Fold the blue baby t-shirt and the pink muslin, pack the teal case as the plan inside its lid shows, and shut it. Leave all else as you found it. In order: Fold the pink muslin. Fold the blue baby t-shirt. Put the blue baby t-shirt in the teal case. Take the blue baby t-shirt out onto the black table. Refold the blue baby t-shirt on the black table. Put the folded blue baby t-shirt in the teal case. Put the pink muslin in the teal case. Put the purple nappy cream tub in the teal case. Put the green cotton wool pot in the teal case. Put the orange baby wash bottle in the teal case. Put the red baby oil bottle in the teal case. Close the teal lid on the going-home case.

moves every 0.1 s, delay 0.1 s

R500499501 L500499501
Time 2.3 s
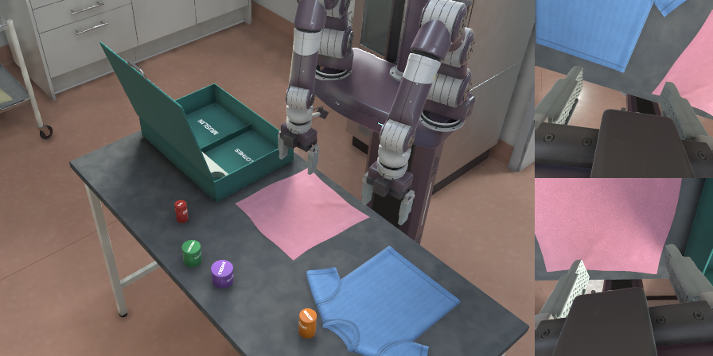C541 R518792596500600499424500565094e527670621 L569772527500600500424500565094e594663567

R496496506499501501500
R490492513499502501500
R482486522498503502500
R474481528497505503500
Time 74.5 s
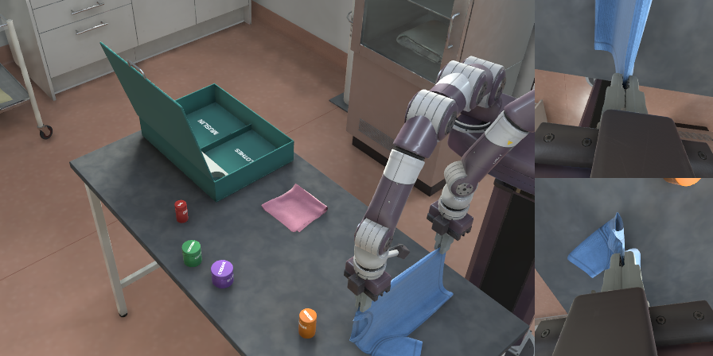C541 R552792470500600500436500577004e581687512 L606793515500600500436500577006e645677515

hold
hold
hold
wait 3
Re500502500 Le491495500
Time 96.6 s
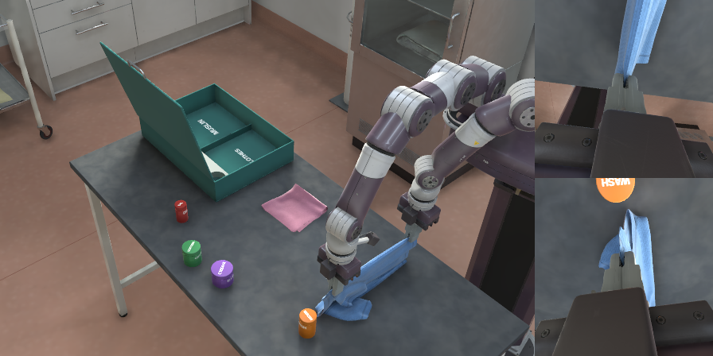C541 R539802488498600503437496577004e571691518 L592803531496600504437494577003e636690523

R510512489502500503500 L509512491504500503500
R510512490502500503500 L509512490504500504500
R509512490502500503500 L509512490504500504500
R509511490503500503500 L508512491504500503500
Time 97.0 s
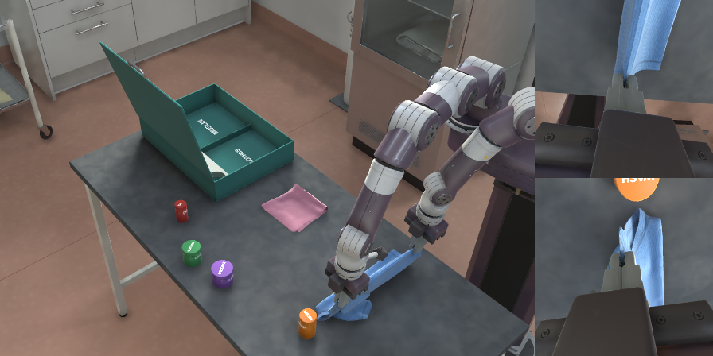C541 R542808483494600507437491577004e575697514 L595809527491599510437487577003e637692519

R510512490503500502500 L508512492504500503500
R510512490502500502500 L508512491504500504500
R509512490502500503500 L509512491504500504500
R510511489503499503500 L509512491504500504500
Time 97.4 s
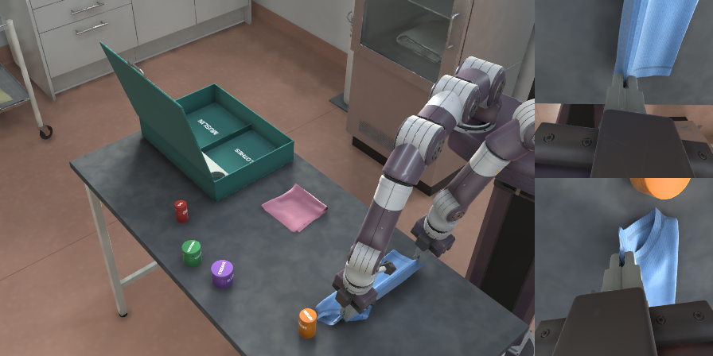C541 R546813479491599511437486577004e578704510 L598814523487598516438480576003e641697514

R510511489503499503500 L509512490504500503500
R510512490502500502500 L509511490504500503500
R509512490502500502500 L509511490504500503500
R509511490502500502500 L509511490503500504500
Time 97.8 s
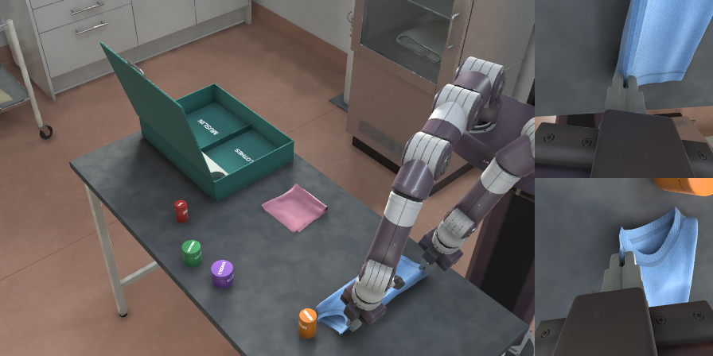C541 R550819474487598515438480576004e583713507 L602820518483596522439472574003e646703510

R510511490502500503500 L510512490503500504500
R510511490502500503500 L510512490503500503500
R508509492 L508509492503500502500e501508490
R506506495501500501500 L505506494502499502500e496502492
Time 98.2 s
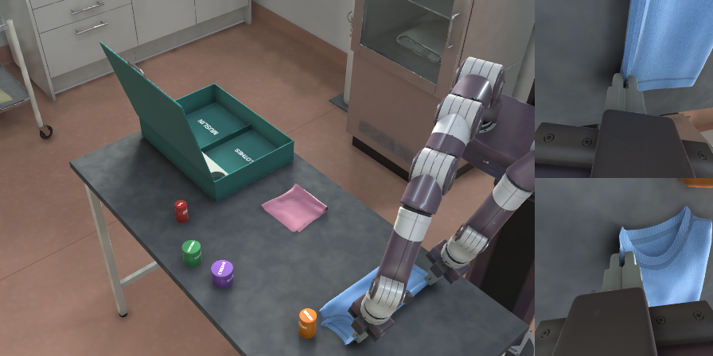C541 R553824470485597518438476575004e587722505 L606825514479594526440466573003e650709506

Le499502496
R501500500
L501499501
hold
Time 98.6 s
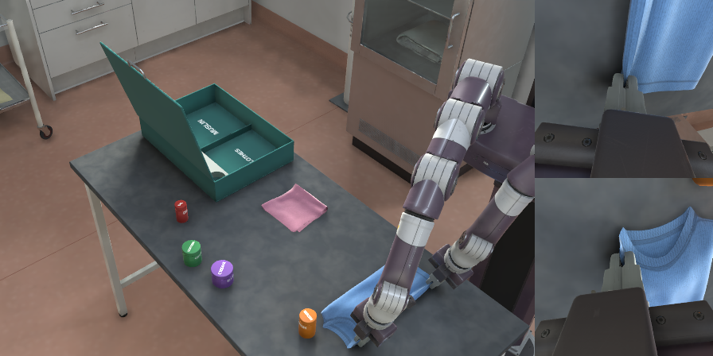C541 R554824469484597518438476575004e588723505 L606825514478594526440466572003e650709505

hold
R503499498497500499516 L503499498500500500516
R505498496493500498526 L505498495500500500526
R507496494491499497500 L507496493e501496494
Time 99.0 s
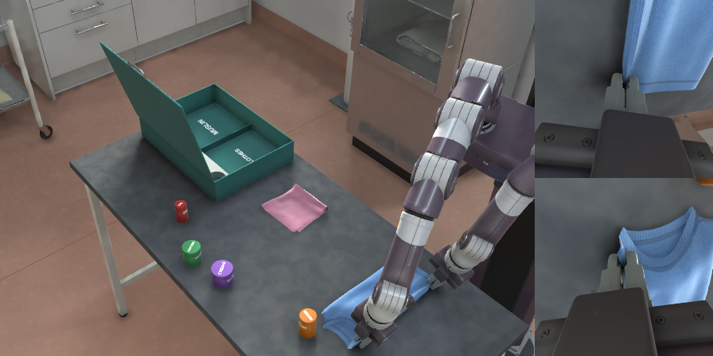C541 R554824468486598514438480576030e587721505 L607825513478594526440466572030e651709505

R508492493491499497508 L507493493500500500508
R506486494491500498500 L506487494
R505482497492500498500 L505483496
R503485498495500499500 L504486498
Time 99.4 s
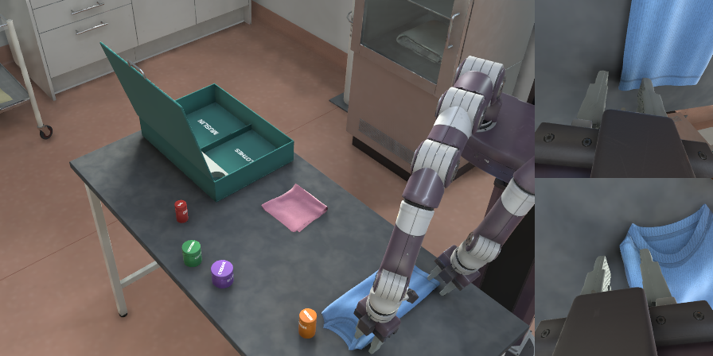C541 R557819466489599501437492577038e586710505 L609821510478594526440466572038e652704503

R501493500498500499500 L502494500
hold
hold
hold
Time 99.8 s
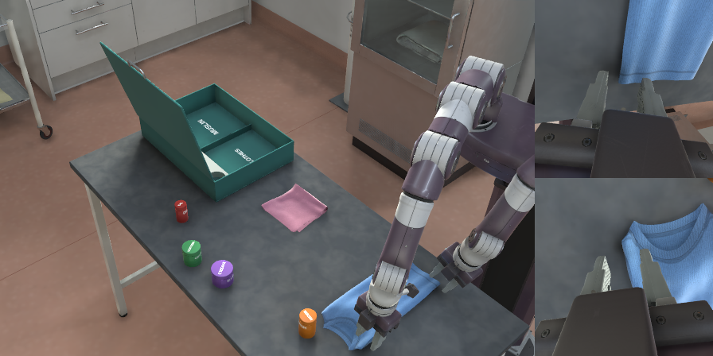C541 R557818465490599499437494577038e585708506 L609819510478594526440466572038e652703503

hold
R501495506499497500503 L501496499498504500504
R499491511499494499510 L500493496496507500510
R496488517498490499500 L499490494493511500500
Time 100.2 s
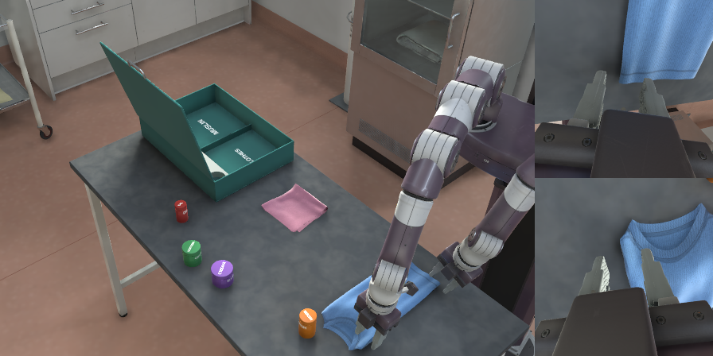C541 R556816468490600498434495575048e584705506 L609818509480595525444468576048e652701503

R495487522498488498500 L500490493492513499500
R496488524498486498500 L498490492492515499500
R497490524500485499500 L497491492493516499500
R498492523501484500500 L496493492494516499500
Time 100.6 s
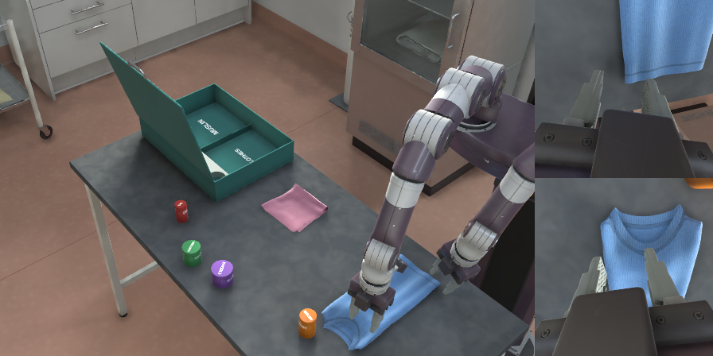C541 R554812477493600494420498560048e580696511 L608814506485597518461477589048e648696503

R499494523502483500503 L495494492495515500503
R499496523502483500500 L495496492495516500500
R499497523502483500500 L495496492495516500500
R499497523502483500500 L495496492495516500500
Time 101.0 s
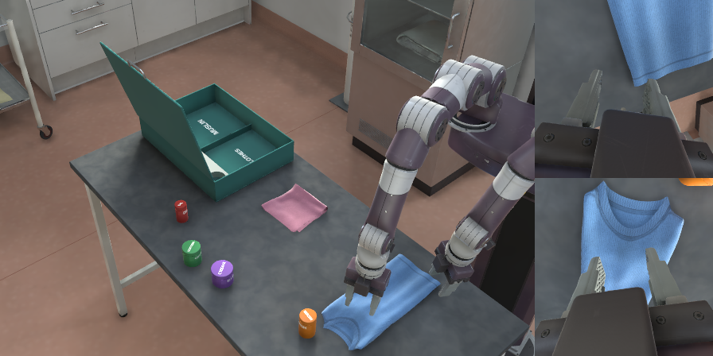C541 R553810486494600494408497538051e577691515 L605812502489598515483484597051e645695502

R499497523502484500500 L495496492495515500500
R499497523502484500500 L494496492495515500500
R500497523502483500500 L493496492496516500500
R501498521502483500500 L492497492496516500500
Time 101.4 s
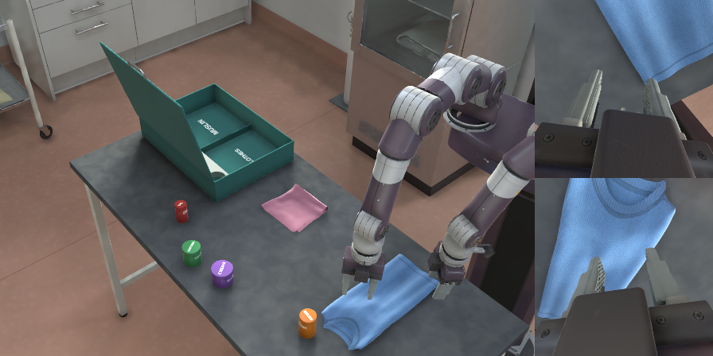C541 R552809496495600496401496514051e574688519 L602811499492599511506490599051e643694501

R502498519501483500500 L490497492495516500500
R503498517501483500500 L489498494496516500500
R505499515502483499500 L487498495497516500500
R507500513502484499500 L484499495497517500500
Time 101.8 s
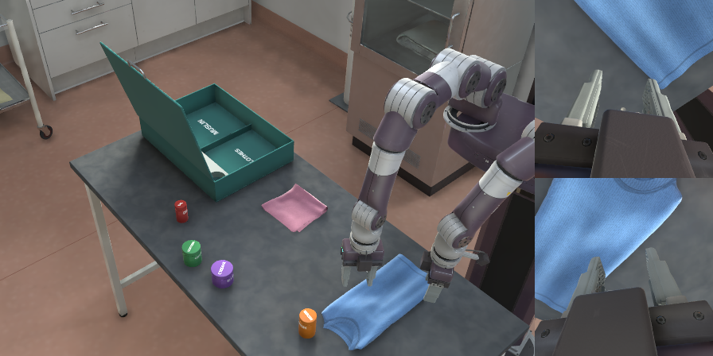C541 R553809503497600496401496489051e572686522 L597810496495600507530495595051e640696501

R508500512501484499500 L483500496497517499500
R508500511501483500500 L483500496497516499500
R508500511501483500500 L483500496497516500500
R509500511501483499500 L483500496498517500500
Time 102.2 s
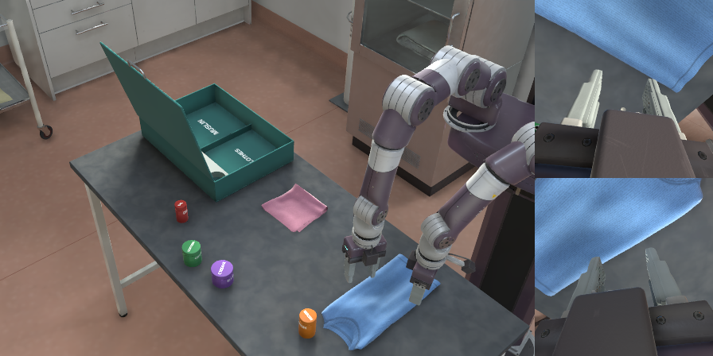C541 R556810508498600497406497465051e571685523 L589811494498600504552498585051e635701501

R508500511501483499500 L482500496498517500500
R508500511502483499500 L482500496497517500500
R508500511502484499500 L483499496497516500500
R507500508501488500500 L487499497498513500500
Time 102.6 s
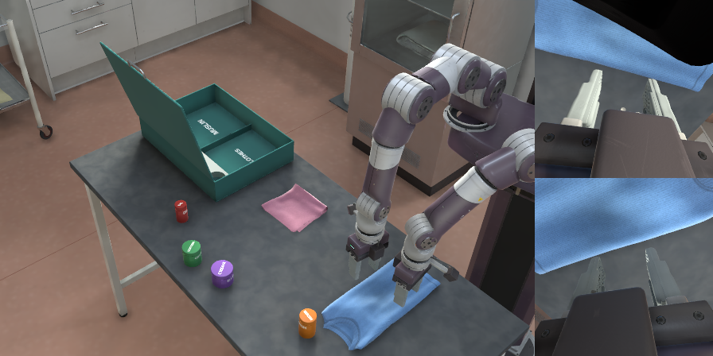C541 R559810513500600499418500443051e571685525 L581811492500600501572499570051e632706502

R505499506500491500500 L491499498498509500500
R504499503 L496500499
hold
hold
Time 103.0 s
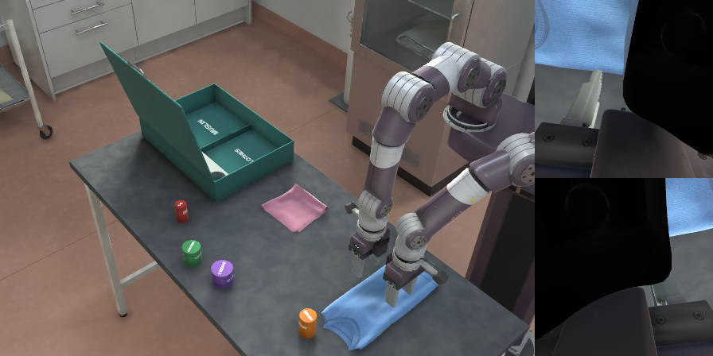C541 R560810514500600499423500436051e571685525 L578812492500600500577500564051e630708502

R501499500
R501500500500500500505 L501499500500500500505
R501503500 L502503500
R502508499 L502508500
R503513498 L503513500
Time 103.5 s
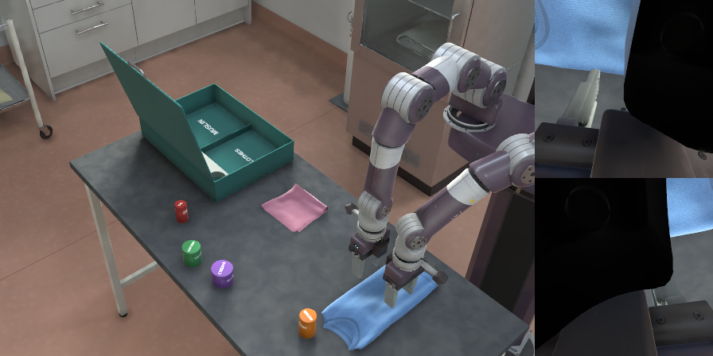C541 R560812514500600500423500437054e571687525 L579813492500600500577500564056e630710502

R503516498 L503516499
R503517498 L503518499
R502518497 L503518499
R502518498 L503518500
